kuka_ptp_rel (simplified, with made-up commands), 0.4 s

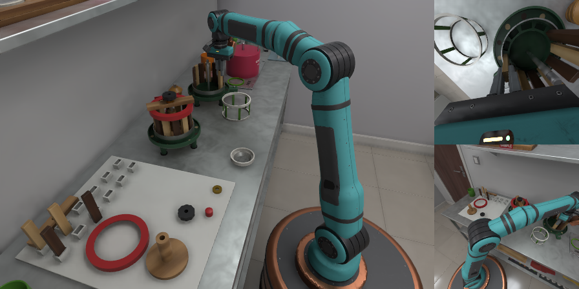R joints 72 17 76 0 86 61, 298 -737 976, 1 1 -100, 72 -69 0, 10. Base. Camera 600 414 1499, -18 -76 -62, -97 25 -2

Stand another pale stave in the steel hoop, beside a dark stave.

PTP_REL {A1 -0.04, A2 0.11, A3 -0.05, A4 -0.12, A5 0.13, A6 0.04}
GRIP(25.3)
